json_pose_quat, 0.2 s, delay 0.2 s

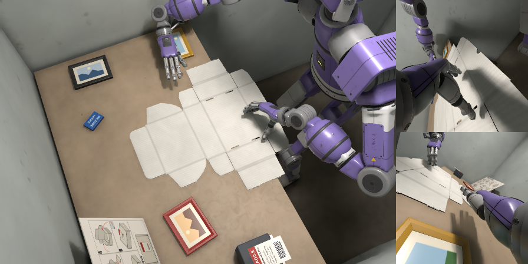R 464 -331 815, 8 37 -93, 19 91 38, 28, tips 55 104 75, 26 141 101, 5 154 102, -18 145 97. L 275 39 835, 50 -3 -87, 1 100 -3, 96, tips 15 12 123, 21 -106 124, 4 -107 126, -13 -107 122. Base. Camera 741 554 2092, -18 -41 -90, -92 40 0
{"right": {"position": [0.464, -0.331, 0.815], "rotation": [0.019, 0.103, 0.976, 0.192], "gripper": 0.028, "thumb": [0.055, 0.104, 0.075], "index": [0.026, 0.141, 0.101], "middle": [0.005, 0.154, 0.102], "ring": [-0.018, 0.145, 0.097]}, "left": {"position": [0.275, 0.039, 0.835], "rotation": [0.257, 0.002, 0.966, -0.016], "gripper": 0.096, "thumb": [0.015, 0.012, 0.123], "index": [0.021, -0.106, 0.124], "middle": [0.004, -0.107, 0.126], "ring": [-0.013, -0.107, 0.122]}, "base": [0.000, 0.000, 0.000]}

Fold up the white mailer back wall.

{"right": {"position": [0.472, -0.332, 0.759], "rotation": [0.026, 0.135, 0.973, 0.188], "gripper": 0.029, "thumb": [0.056, 0.104, 0.075], "index": [0.026, 0.143, 0.097], "ring": [-0.017, 0.146, 0.096]}, "left": {"position": [0.275, 0.039, 0.825], "middle": [0.004, -0.106, 0.125]}}
